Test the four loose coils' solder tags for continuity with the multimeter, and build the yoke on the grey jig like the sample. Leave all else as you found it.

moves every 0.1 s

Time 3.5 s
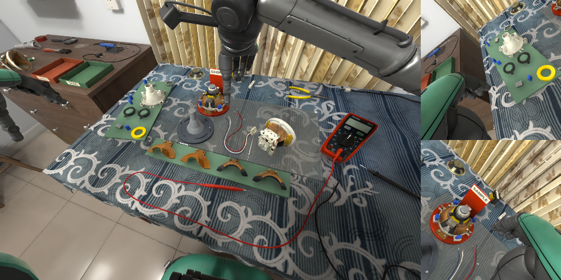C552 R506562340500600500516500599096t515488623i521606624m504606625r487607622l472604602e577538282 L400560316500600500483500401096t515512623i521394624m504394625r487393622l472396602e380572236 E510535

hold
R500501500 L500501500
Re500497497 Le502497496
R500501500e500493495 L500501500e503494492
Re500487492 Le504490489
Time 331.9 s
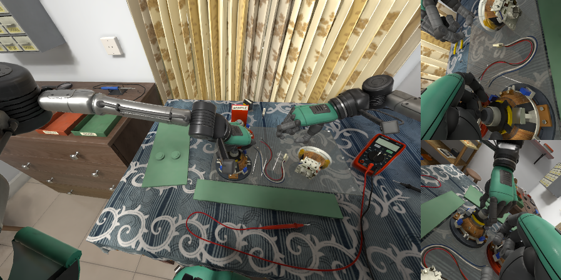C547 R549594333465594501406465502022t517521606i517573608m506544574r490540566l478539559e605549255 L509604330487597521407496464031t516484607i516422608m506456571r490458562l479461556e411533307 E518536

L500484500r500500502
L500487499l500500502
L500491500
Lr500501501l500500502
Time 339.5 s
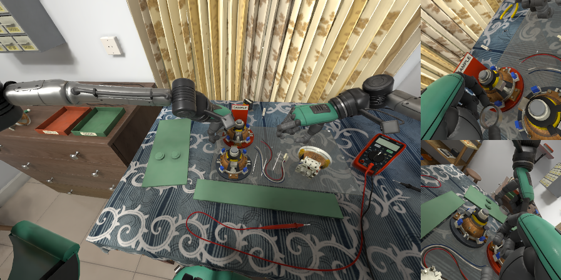C547 R549594333465594500406465502022t517521606i517573608m506544574r490540566l478539559e605549255 L502597339501600502437502422018t517477607i517431608m506455563r490458556l478458551e405530303 E518536

L526501466499496500500
L517505478
L508508489
L502507496
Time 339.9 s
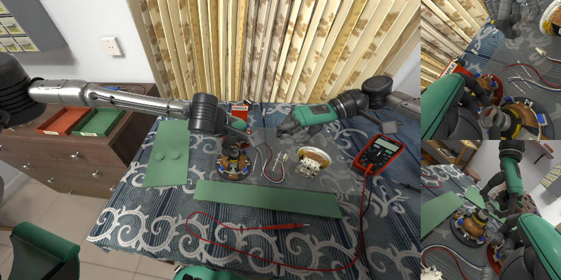C547 R549594333465594501407465502022t517521606i517573608m506544574r490540566l478539559e605549255 L510598329500600501440501420018t517477607i517431608m506455563r490458556l478458551e412530307 E518536

hold
hold
hold
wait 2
L499502501
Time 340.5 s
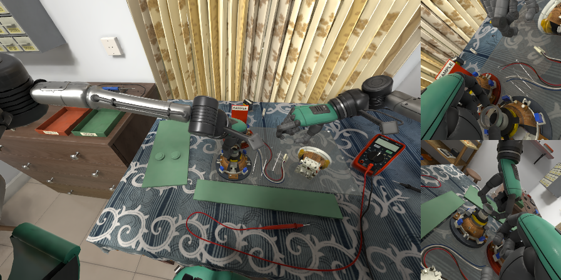C547 R549594333465594501406465502022t517521606i517573608m506544574r490540566l478539559e605549255 L510599329500600501440501420018t517477607i517431608m506455563r490458556l478458551e412530307 E518536

L499505500
L499507500500499500500
L500507500
L500505500
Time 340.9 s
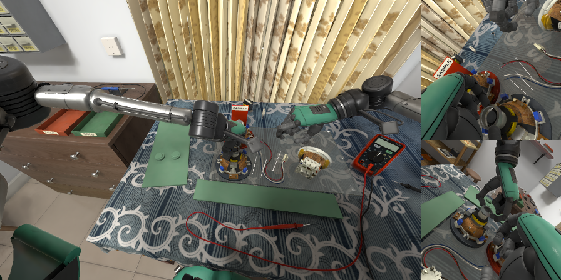C547 R549594333465594501406465502022t517521606i517573608m506544574r490540566l478539559e605549255 L510602330500600501441501419018t517477607i517431608m506455563r490458556l478458551e412531307 E518536

L500503499
L500501499
L500501500
L500501500
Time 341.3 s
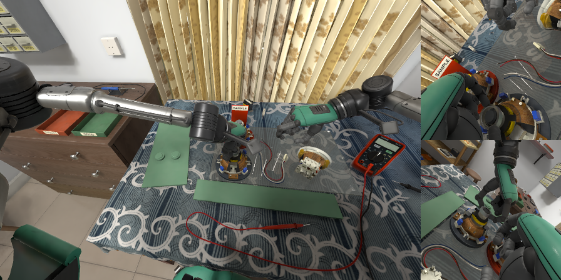C547 R549594333465594501406465502022t517521606i517573608m506544574r490540566l478539559e605549255 L510603329500600501441501419018t517477607i517431608m506455563r490458556l478458551e412532308 E518536

L500501500
hold
hold
L500500500
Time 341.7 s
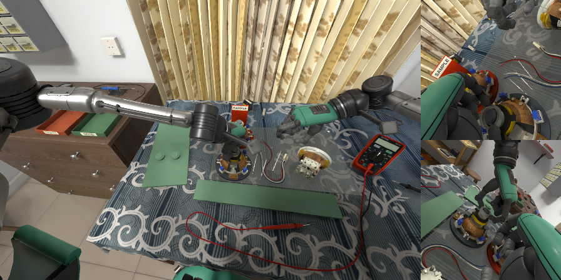C547 R549594333465594501406465502022t517521606i517573608m506544574r490540566l478539559e605549255 L510603329500600501441501419018t517476607i517431608m506455563r490458556l478458551e412532308 E518536

hold
hold
L500502500
L500504499
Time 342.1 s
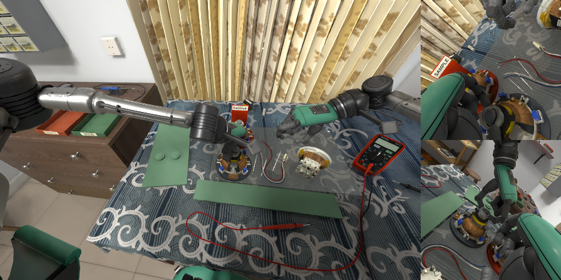C547 R549594333465594501406465502022t517521606i517573608m506544574r490540566l478539559e605549255 L510604330500600501441501419018t517477607i517431608m506455563r490458556l478458551e412532308 E518536

L500506499
L500505500
L500503500
hold
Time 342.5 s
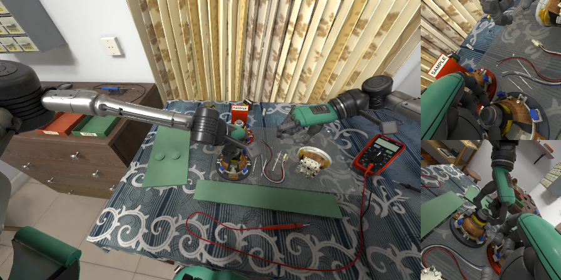C547 R549594333465594501406465502022t517521606i517573608m506544574r490540566l478539559e605549255 L510605329500600501441501419018t517476607i517431608m506455563r490458556l478458551e413533308 E518536

hold
L500503500t501489496i502513494m500500501r500500501l501500501
L500505500t502480492i504521489m500500502
L499507500t503473488i506526484m500500501
L499510500i505526484m500500499r500499500
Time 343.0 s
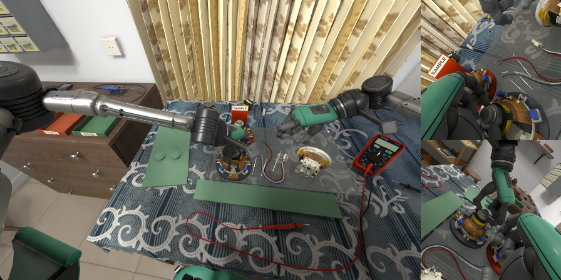C547 R549594333465594501406465502022t517521606i517573608m506544574r490540566l478539559e606549255 L510606330501600501441502419018t517476606i518431608m506456565r490458557l479458552e413534308 E518536

L499512500t503473488i505527484r500499499l500500499
L499514500
L499517500
L499518500
